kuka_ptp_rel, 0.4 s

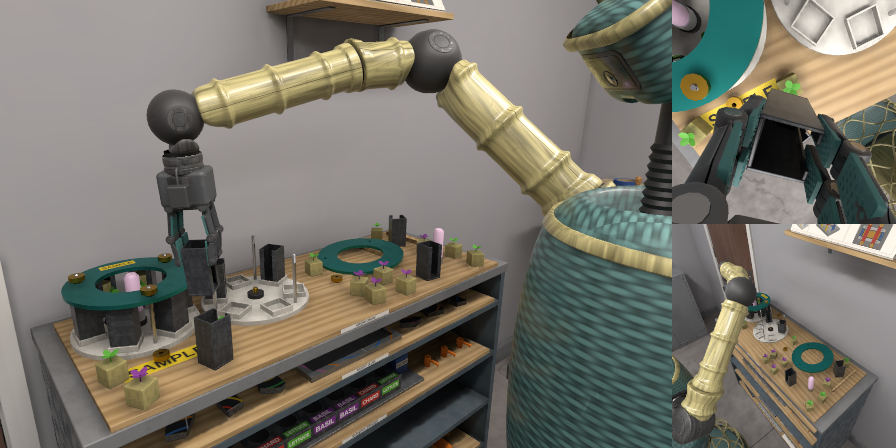R joints 134 -1 59 80 -40 -80 -62, 698 203 1087, -1 -7 -100, -84 -55 5, 44. Torso joints 511. Base. Camera 46 690 1362, 56 -78 -28, -81 -59 0

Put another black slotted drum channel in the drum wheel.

PTP_REL {A1 -2.99, A2 5.50, A3 2.66, A4 3.95, A5 -9.61, A6 -1.33, A7 -28.56}
GRIP(37.8)
